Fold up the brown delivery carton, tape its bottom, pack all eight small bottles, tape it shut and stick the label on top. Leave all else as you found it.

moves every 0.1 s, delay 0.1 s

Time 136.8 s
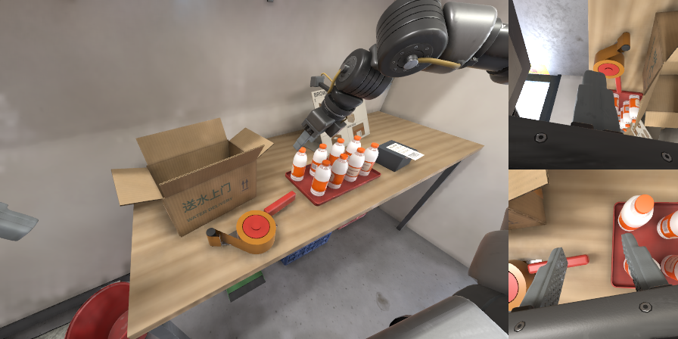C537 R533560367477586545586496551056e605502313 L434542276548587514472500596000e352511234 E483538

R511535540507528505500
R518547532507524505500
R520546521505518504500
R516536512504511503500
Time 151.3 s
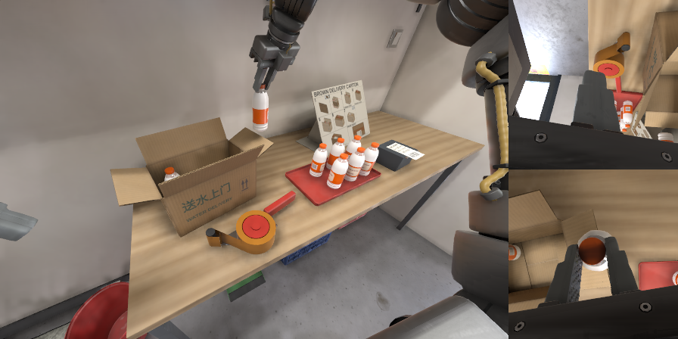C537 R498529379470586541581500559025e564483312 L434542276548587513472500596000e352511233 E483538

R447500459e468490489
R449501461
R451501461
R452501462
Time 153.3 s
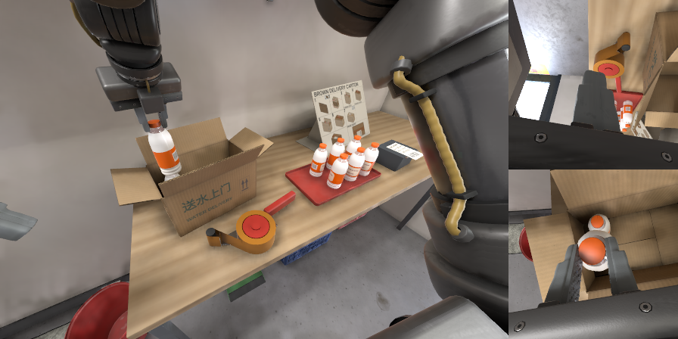C537 R444538339470586541581500559025e526482301 L434542276548587513472500596000e352511233 E483538

hold
R501516500e501503506
R501533500e501509513
R501544500
R500545500
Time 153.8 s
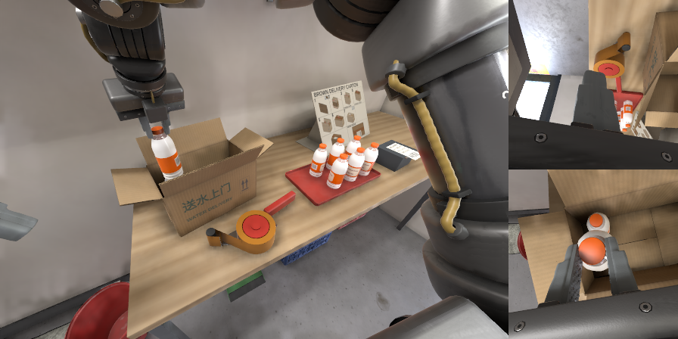C537 R444547339470586541581500559025e526486306 L434542276548587514472500596000e352511233 E483538

R500546500
R500548499
R500549499
R501547499
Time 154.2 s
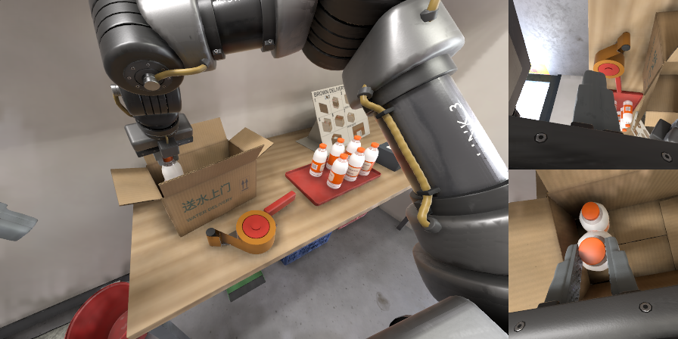C537 R443566339470586541581500559025e524494314 L434542276548587514472500596000e352511233 E483538

R501537500
R501525499500500500521
R500512499
hold
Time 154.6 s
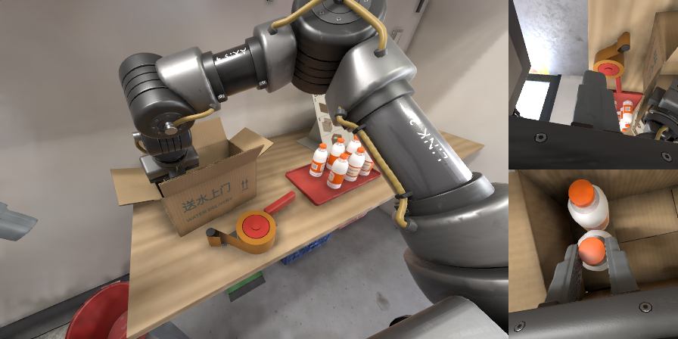C537 R444580339470586541581500559025e522501318 L434542276548587513472500596000e352511233 E483538

hold
hold
hold
hold
hold
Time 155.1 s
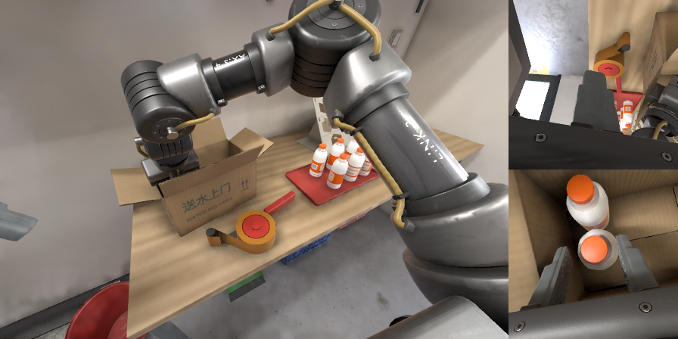C537 R444580339470586541581500559046e522501318 L434542276548587513472500596000e352511233 E483538

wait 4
R501480500500500500510e503487491
R501458500
R504440502
R510436505
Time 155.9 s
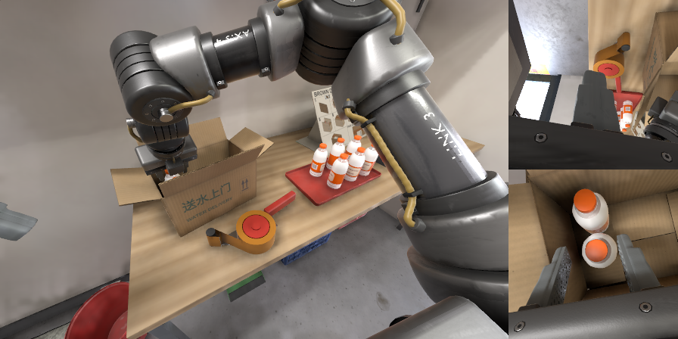C537 R444567339470586541581500559056e525493313 L434542276548587513472500596000e352511233 E483538

R523441517
R538455528
R552475539
R561490544e555498514
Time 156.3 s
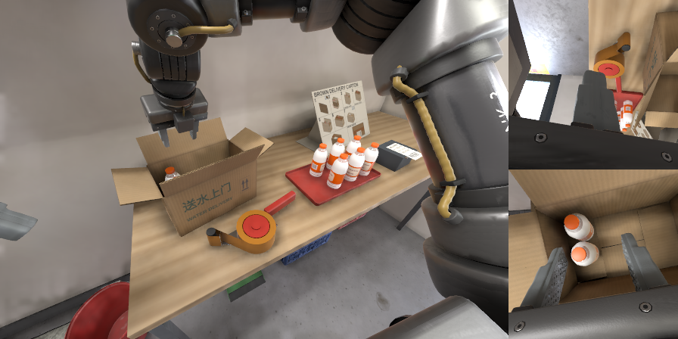C537 R461548351470586541581500559056e540486312 L434542276548587514472500596000e352511233 E483538

R564500547
R564500547
R563501546
R564500546
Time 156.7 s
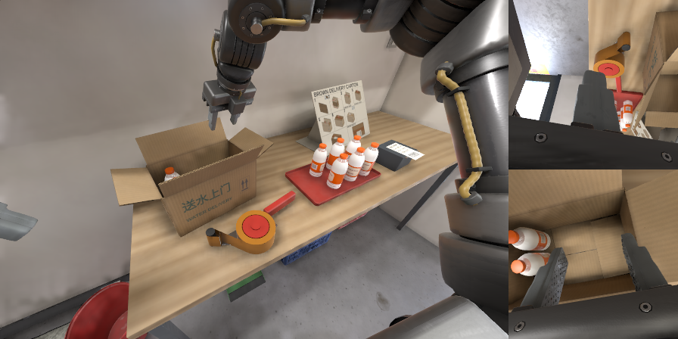C537 R483548367470586541581501559056e562489318 L434542276548587514472500596000e352511233 E483538

R566501545500502500500e545510504
R567502541501503500500
R571504533502508500500
R575508524503512501500
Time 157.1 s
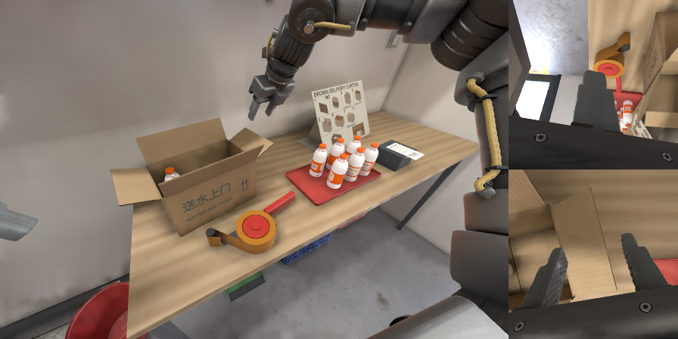C537 R510549383472586543584500555056e581494318 L434542276548587514472500596000e352511233 E483538

R575514513504516501500
R575521507505519501500e553517488
R569528503504519501500e549519487
R564533503504517502500e545524489
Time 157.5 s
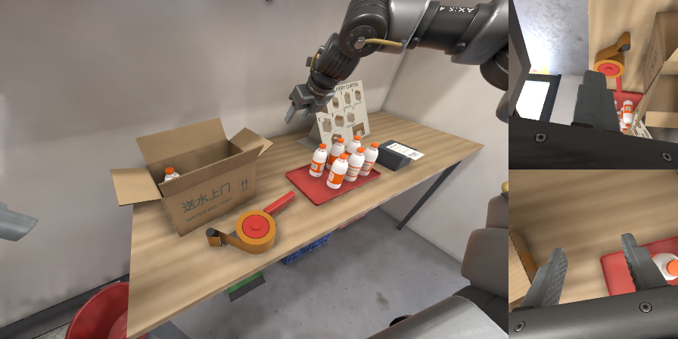C537 R540557387481583553594500533056e602501314 L434542276548587513472500596000e352511233 E483538

R560537503504516501500
R555536502503515501500
R535524501502510501500
R514510500
